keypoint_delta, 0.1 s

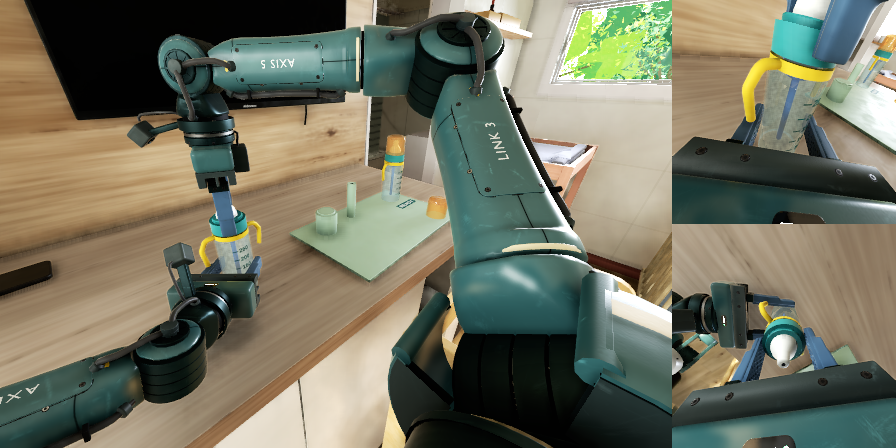R -174 196 377, -1 100 0, -37 0 93, 54. L -174 288 380, -2 16 99, 100 1 2, 55. Base. Head -49 29. Camera 336, 0 48 88, 100 0 0

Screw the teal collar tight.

R499500501485499499518501497 L499501500487502500514502501
